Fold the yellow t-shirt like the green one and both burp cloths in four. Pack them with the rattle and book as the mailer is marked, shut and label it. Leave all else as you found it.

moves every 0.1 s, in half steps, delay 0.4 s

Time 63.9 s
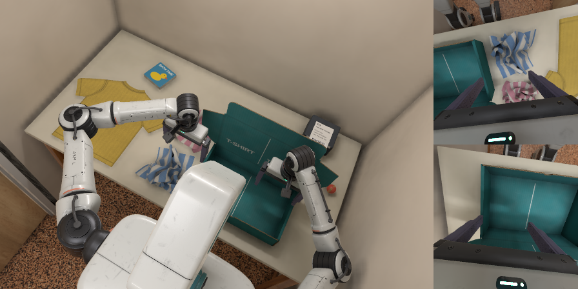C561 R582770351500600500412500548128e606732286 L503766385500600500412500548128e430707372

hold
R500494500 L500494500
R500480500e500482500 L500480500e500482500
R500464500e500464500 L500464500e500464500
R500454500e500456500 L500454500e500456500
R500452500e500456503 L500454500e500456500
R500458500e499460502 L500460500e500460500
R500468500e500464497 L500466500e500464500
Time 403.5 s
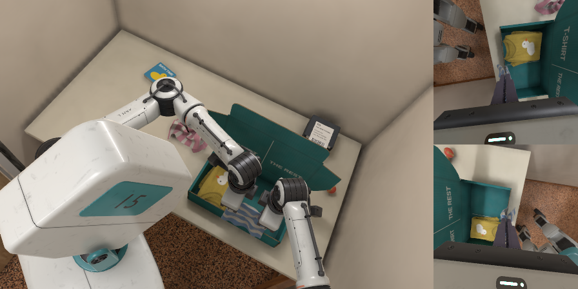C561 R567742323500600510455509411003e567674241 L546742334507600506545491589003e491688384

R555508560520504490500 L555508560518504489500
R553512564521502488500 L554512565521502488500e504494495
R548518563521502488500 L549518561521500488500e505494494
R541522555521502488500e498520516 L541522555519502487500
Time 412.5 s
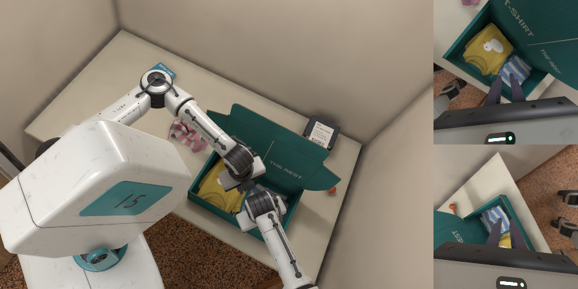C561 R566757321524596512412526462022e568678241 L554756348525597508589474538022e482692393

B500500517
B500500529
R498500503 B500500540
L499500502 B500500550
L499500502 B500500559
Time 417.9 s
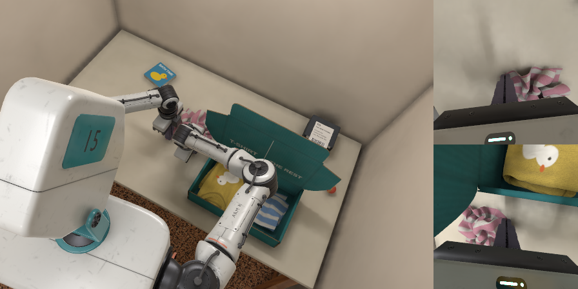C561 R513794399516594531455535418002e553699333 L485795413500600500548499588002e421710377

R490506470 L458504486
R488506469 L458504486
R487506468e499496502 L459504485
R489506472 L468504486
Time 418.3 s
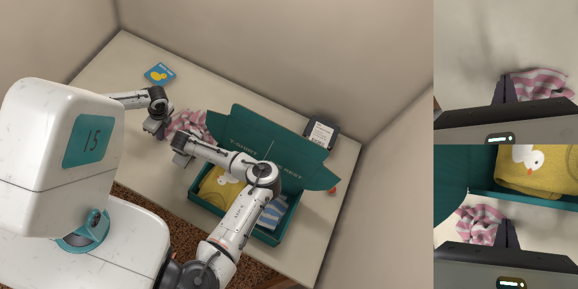C561 R511794393516594531455535418002e555699331 L477795411501600501548499588002e410710380

R491506478 L477504488
R495506486 L486504492
hold
hold
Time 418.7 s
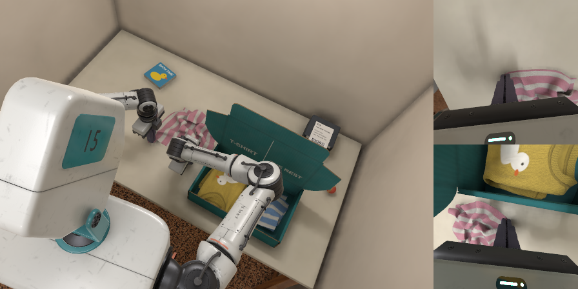C561 R509794387516594531455535418002e555698331 L469795408501600501548499588002e401710381

hold
R499506494497496500500 L490504500499502502500
R497506490497492500500 L480504500499506502500
R495506484500488500500 L467504501499510502500
R493506480500486500500 L460504498500512500500
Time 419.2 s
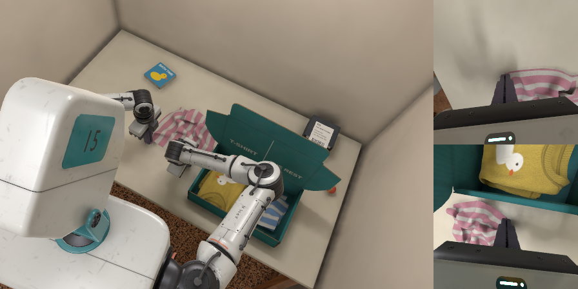C561 R508794386516594531455535418002e555698331 L468795407500600501548499588002e399710381

R492506477497484500500 L458504496500512500500
R492506477497484500500 L458504496499512502500
R492506477498482499500 L459504495499516502500
R489506474498478499500 L459504492499518502500
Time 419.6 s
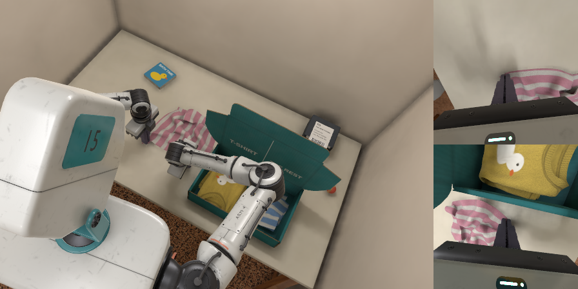C561 R507794384515594532460535415002e557698330 L464795407500600500552500585002e396709381

R487506473499476502500 L458504489499520502500e464490496
R487506473499476502500 L461504489499520502500e464486496
R489506477498480499500 L467504491499516502500e469492495
R491506481498486499500 L476504492499510502500
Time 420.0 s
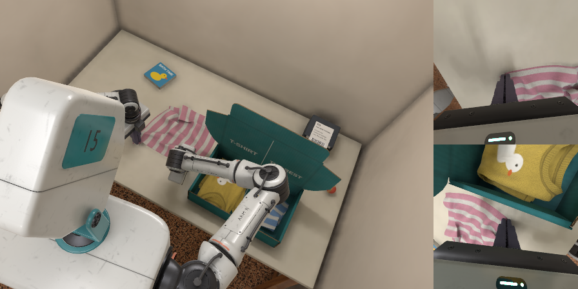C561 R506794380511594533471535411002e559697329 L456795406501600500561499580002e387709380

L486504495499506502500
R499506494497498500500
hold
hold
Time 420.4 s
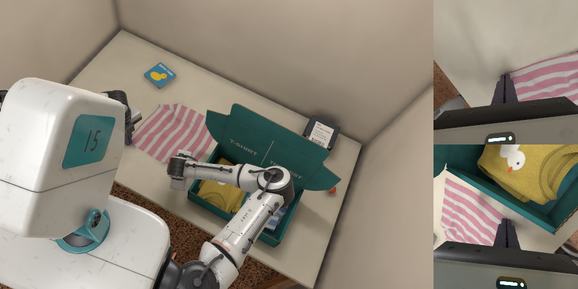C561 R503794375505594535486535407002e561696327 L448795404500600500571500570002e380707379

R500500497497502500500 L497498500500498500500
R500494497493504502509 L499492502500496500510
R502486501489506502500 L502484501500494500500
R503480502486510502518 L503480502500492500519
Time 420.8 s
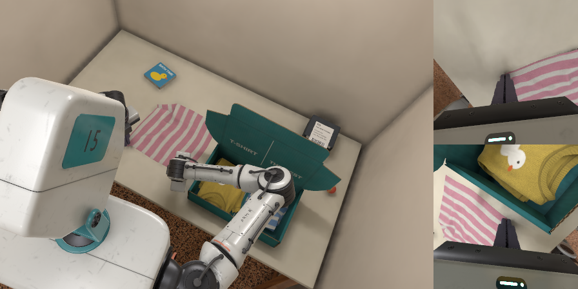C561 R502794374504594535489535407002e562696327 L446795404500600500573500569002e379706379

R502482504485514504500 L505482506500488500500
R502486507482516504527 L507484508500488500509
R501488508481518506500 L508486506500488500500
R503488510481518506510 L510486507500486500509
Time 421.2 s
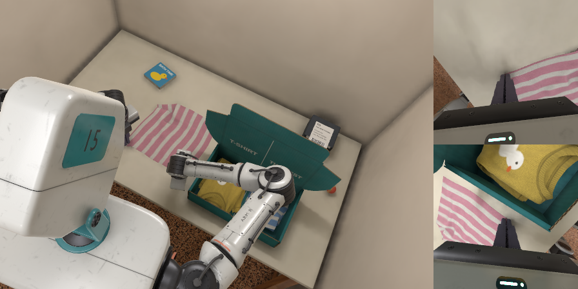C561 R502792374504595530486530406002e561694327 L446793404500600500571500571012e378706379

R502492511481516506500 L510488510500486500500
R502494514481516506504 L510492510500488500505
R503498512485514504500 L507496508499492502500
R503498510490510503500 L505498506500494500500
